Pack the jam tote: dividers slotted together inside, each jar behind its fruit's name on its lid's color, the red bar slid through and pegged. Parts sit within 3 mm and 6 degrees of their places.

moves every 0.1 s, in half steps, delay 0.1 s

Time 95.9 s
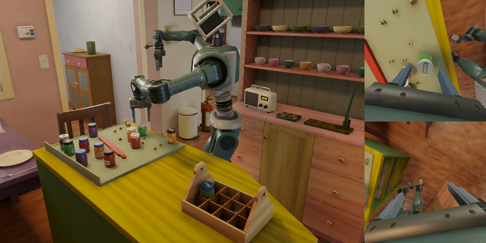C520 R459584737500600500510500599110e522536777 L444635616500600501598499519066e474576546

L500528500500500500490
L500526500
L500520500
hold
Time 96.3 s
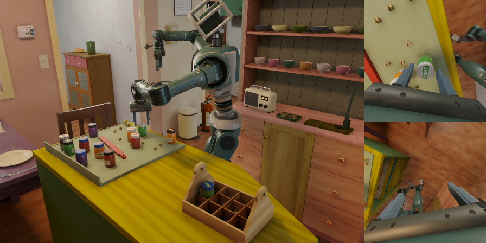C520 R459584737500600500510500599110e522536777 L444640615500600501598499519056e474579546

hold
hold
L500500500500500500476
hold
hold
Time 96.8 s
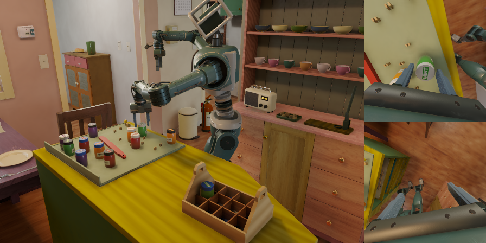C520 R459584737500600500510500599110e522536777 L444641615500600501598499519049e475579546

hold
hold
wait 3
L500490500e498488500
L500476500
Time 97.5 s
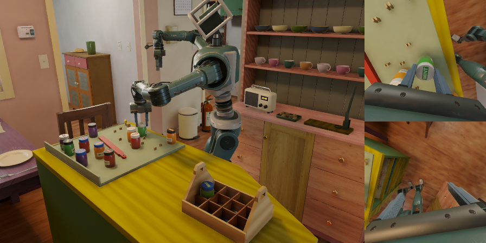C520 R459584737500600500510500599110e522536777 L444641615500600501598499519042e475578546

L500452498
L502434492
L505416474
L510412452
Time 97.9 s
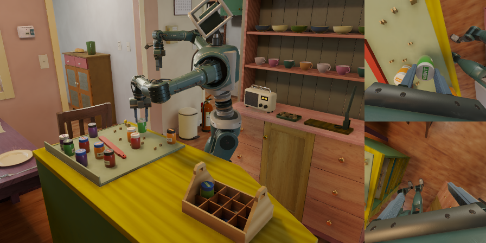C520 R459584737500600500510500599110e522536777 L444632615500600501598500519042e475575545

L513422427
L517442409
L520460399
L522474393
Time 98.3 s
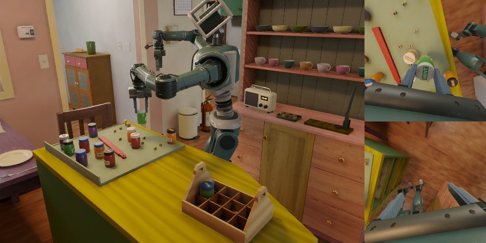C520 R459584737500600500510500599110e522536777 L447615598500600502598500519042e488567532

L522482391
L524486389498498500500
L526488389
L526488389
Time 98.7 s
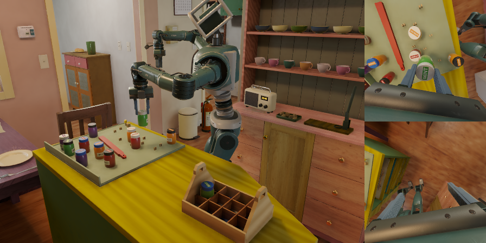C520 R459584737500600500510500599110e522536777 L451612579500600502598500519042e502566523

L528488389
L530486391
L532484393
L534484393e574494491
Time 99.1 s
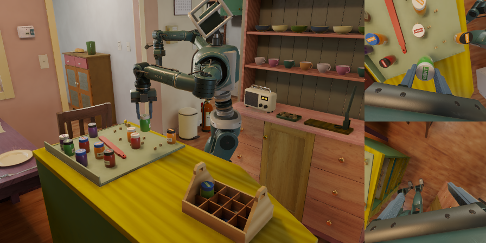C520 R459584737500600500510500599110e522536777 L457609556500600502598500520042e522563518

L536486395e568500495
L536484395
L540484396498498498500
L542484396
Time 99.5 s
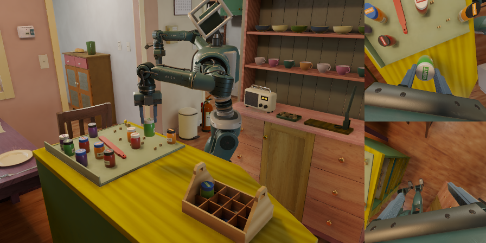C520 R459584737500600500510500599110e522536777 L464606534499600502598500520042e537562517

L544484396
L546484398e538502505
L548482400500500500500
L550482402
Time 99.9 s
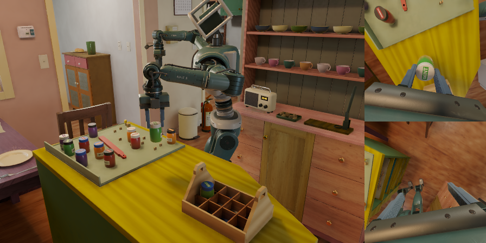C520 R459584737500600500510500600110e522536777 L474602510500600501598500520042e548562518

L554484402
L556486404
L557486408e516484505
L561484408
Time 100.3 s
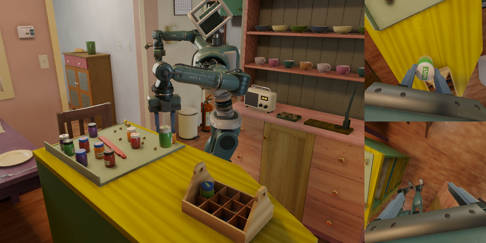C520 R459584737500600500510500599110e522536777 L484599492500600501598500520042e552561519

L563484410
L561488412
L563500412500498500500
L561516416
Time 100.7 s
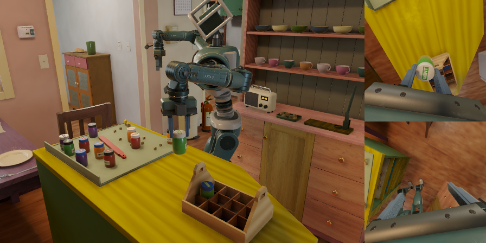C520 R459584737500600500510500600110e522536777 L497596472500600501598500521042e553558519

L555544424
L544570438
L528592455
L515600471
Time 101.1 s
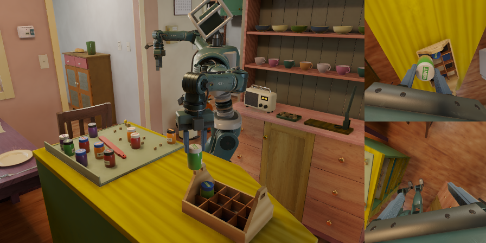C520 R459584737500600500510500600110e522536777 L509607455499600501598500522042e548560518

L505594486
L502578496
L500554500
L500530500
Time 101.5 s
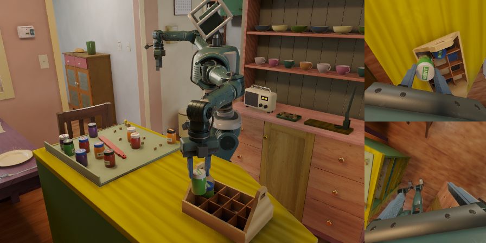C520 R459584737500600500510500599110e522536777 L511624453500600501598500522042e547564518

L500514500
L498506500
hold
hold
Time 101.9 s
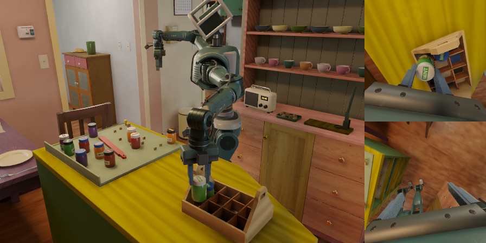C520 R459584737500600500510500599110e522536777 L511629453499600501598500522042e546565518

hold
L494506506
L488514510498500500500
L490528508
L496538504
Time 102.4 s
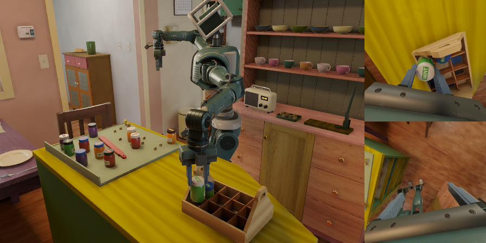C520 R459584737500600500510500599110e522536777 L509630454499600501598500522042e547565518

L498544502
L498542500
L498530500
L500520500500500500510
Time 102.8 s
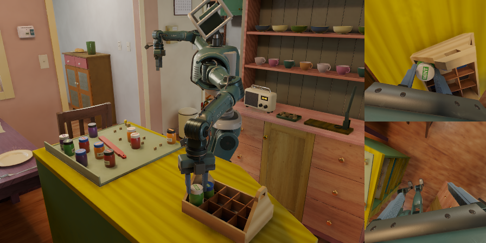C520 R459584737500600500510500600110e522536777 L509639454499600501598500522042e545567518

hold
hold
hold
L500500500
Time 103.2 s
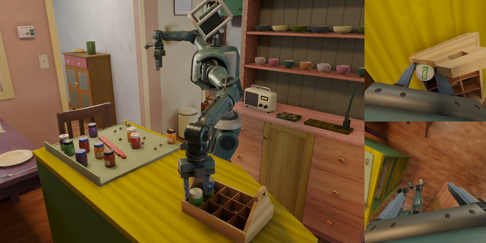C520 R459584737500600500510500599110e522536777 L509641454499600501598500522052e545567518

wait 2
L500490500
L500478500500500500514
L500456502
L498436504
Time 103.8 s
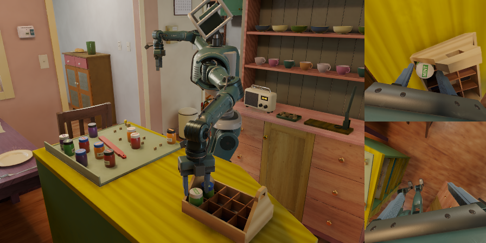C520 R459584737500600500510500599110e522536777 L509638454499600501598500522062e545567518

L490416508500504500500
L479408517498510500500
L459412530498516500500
L442426544496520500500
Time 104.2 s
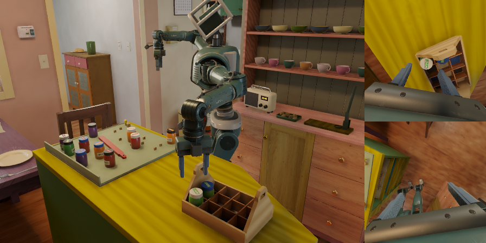C520 R459584737500600500510500599110e522536777 L506621457499600499599501517066e549563518

L426450555496524498500
L418468559494526498500
L410486563494528500500
L410498565494530502500e478506495
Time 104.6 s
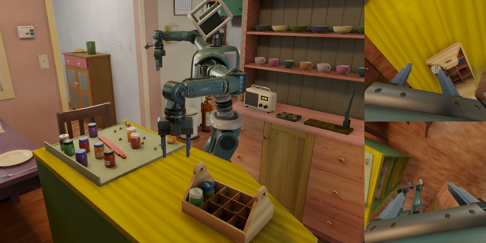C520 R459584737500600500510500599110e522536777 L488611470499600495600500497066e548560518

L410506565496530502500e470508495
L412508565496530500500e464508495
L413510567494528500500
L413508569494530502500
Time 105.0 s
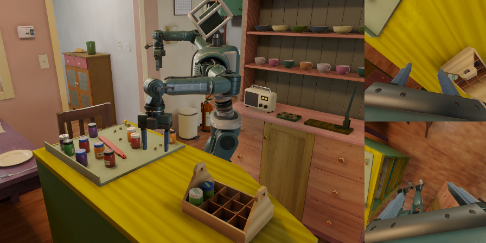C520 R459584737500600500510500599110e522536777 L470612484497600491597500476066e540562517

L417508569494528502500
L419508569494528502500
L417510573496528504500
L419510575496530504500
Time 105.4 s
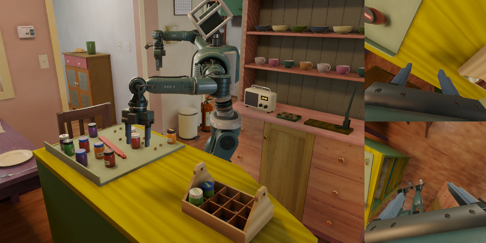C520 R459584737500600500510500599110e522536777 L452614499493599488590501456066e530563517

L421510577494530502500
L423508577494528502500
L423510581496528504500
L425510583496530506500
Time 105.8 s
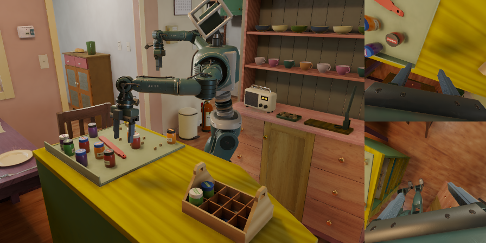C520 R459584737500600500510500599110e522536777 L438615513490599486580500441066e521564518

L427510583496530504500e435504515
L429510585496528504500
L427508587496528506500
L431510587496530506500
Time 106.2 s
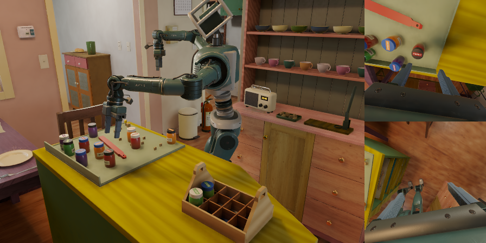C520 R459584737500600500510500599110e522536777 L421618533483598486564501423066e504566523

L433510589496530506500
L435510591496528504500
L438510594498528504500
L440508594498530506500e441502540
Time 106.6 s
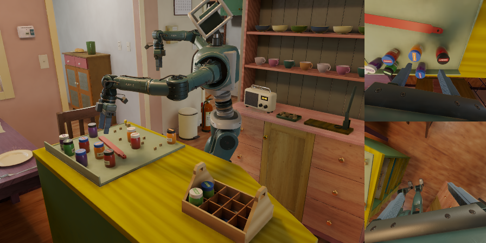C520 R459584737500600500510500599110e522536777 L408620551477597488547500412066e490568530

L444508594498530506500
L444506596498528506500
L446508598498528506500
L448508600498528506500
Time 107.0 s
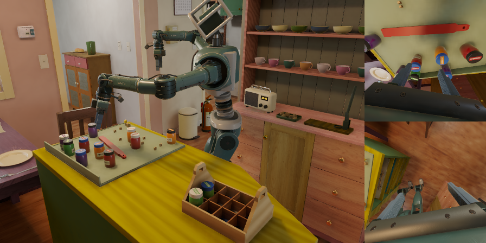C520 R459584737500600500510500600110e522536777 L397621569472596492530501404066e481569538

L448508602498530508500
L452508600500530508500
L452510600500528506500
L454512600500526506500
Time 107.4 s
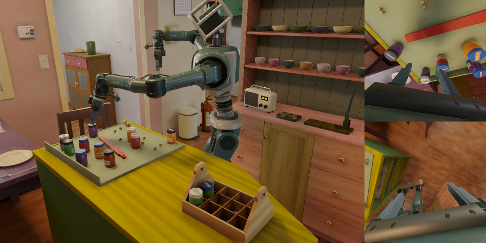C520 R459584737500600500510500600110e522536777 L385623592465594499506501400066e468571554

L456518600500522504500
L458524594500516504500
L465532577500510502500e473508577
L474536559500506502500
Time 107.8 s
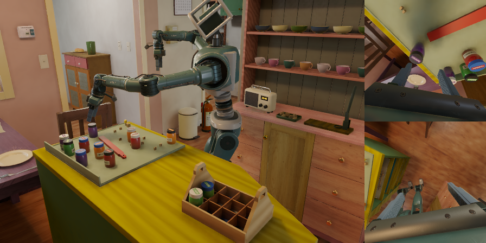C520 R459584737500600500510500600110e522536777 L376628612463593503494501400066e460574571

L485532531
L494526510
L498514500
L500506500
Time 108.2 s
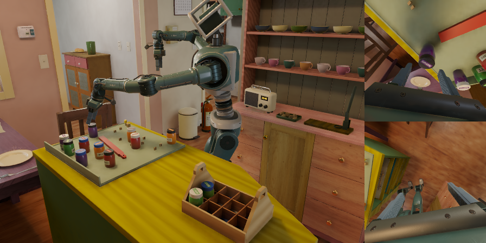C520 R459584737500600500510500599110e522536777 L374633616463593503493500400066e459576576

hold
hold
hold
L502506498
L504514498
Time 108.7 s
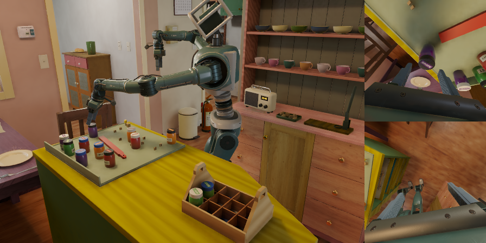C520 R459584737500600500510500599110e522536777 L374633616463593503493501400066e459576576

L504524498500498502500
L502530500500498502490
L500528500500500500500
L500520500
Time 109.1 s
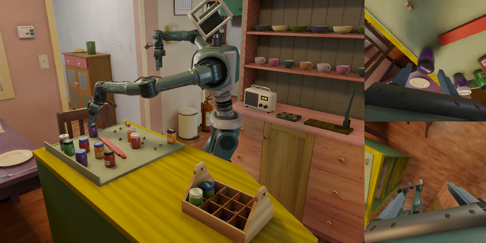C520 R459584737500600500510500599110e522536777 L375638615462592503494501400060e460578575

L500510500
hold
hold
L500500500500500500476
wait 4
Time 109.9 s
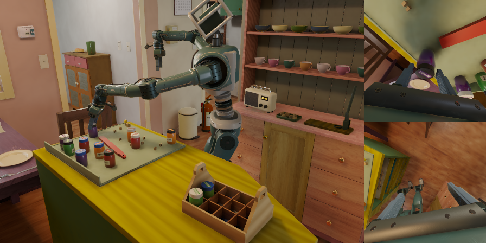C520 R459584737500600500510500599110e522536777 L375640616462592503493501400056e460580576

hold
hold
hold
hold
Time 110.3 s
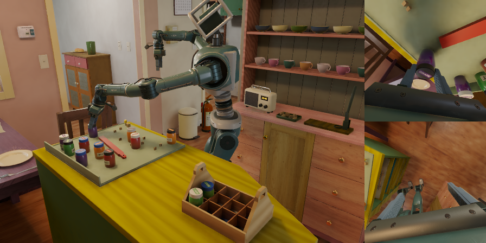C520 R459584737500600500510500599110e522536777 L375640616462592503493501400043e460580576

hold
L500492500
L500478498
L502454496
L505434486500498500500
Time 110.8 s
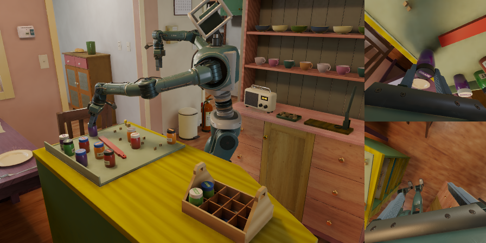C520 R459584737500600500510500599110e522536777 L375636615462593503493501400043e460578575

L515424463500494500500
L526426437500490500500
L537442415500484500500e533470415
L542460404500480500500e539476414
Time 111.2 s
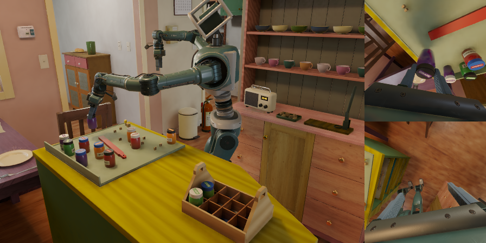C520 R459584737500600500510500599110e522536777 L379623606462592501498500400043e462573566

L546476396500476500500e545484416
L546484398500474500500e547488424
L546488394500472500500
L548490396500472498500
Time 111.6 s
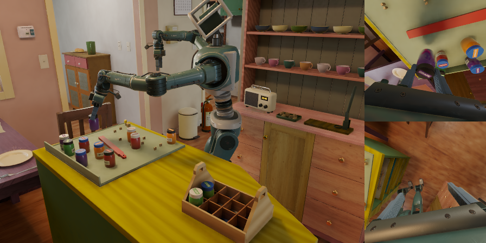C520 R459584737500600500510500599110e522536777 L389618585462592495516501401043e471569549

L550490396500474498500
L552490396500474500500
L552490400500472500500
L556492400500472500500
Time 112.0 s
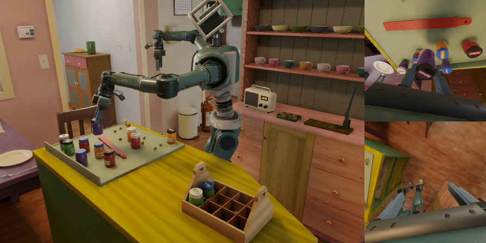C520 R459584737500600500510500600110e522536777 L401616561464592487537501407043e487568533

L558490400500472500500
L560490400500472500500
L560488406500474498500
L563488408500474498500
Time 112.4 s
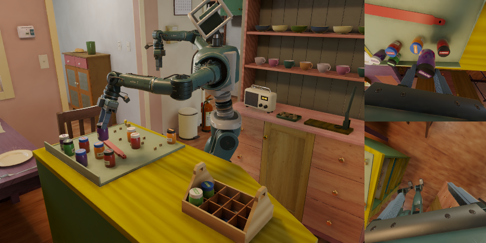C520 R459584737500600500510500599110e522536777 L413614540468593480555501416043e501567524

L566488405500472500500
L571488407500472500500
L573488409500472500500
L573488413500474498500
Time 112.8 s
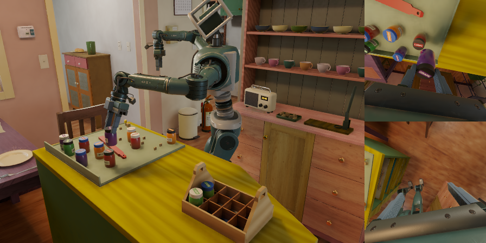C520 R459584737500600500510500599110e522536777 L427611521472593474570501429043e516565519

L575490413500474498500
L577488413500472500500
L577488415498472500500
L579488417498472500500
